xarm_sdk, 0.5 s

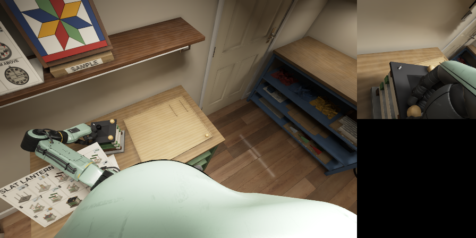R 596 326 188, -1 0 -100, 63 -78 0, 19, tips 21 37 149, 31 74 150, 8 74 150, -13 52 67. Base. Camera 97 -22 936, 52 -18 -83, -33 -95 0
arm.set_servo_cartesian([596.3, 326.4, 188.5, -179.9, 0.4, 38.7])
arm.set_gripper_position(138)
arm.move_thumb(21.1, 36.7, 148.8)
arm.move_index(31.5, 74.4, 150.1)
arm.move_middle(8.2, 74.5, 150.2)
arm.move_ring(-13.3, 51.8, 67.1)
base.move(0.0, 0.0, 0.0)

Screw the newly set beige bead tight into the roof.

arm.set_servo_cartesian([596.1, 324.3, 188.8, -180.0, 0.1, 84.2])
arm.set_gripper_position(185)
arm.move_thumb(21.0, 33.6, 148.9)
arm.move_index(31.5, 78.3, 150.0)
arm.move_middle(8.2, 78.1, 150.1)
arm.move_ring(-13.3, 50.3, 70.6)
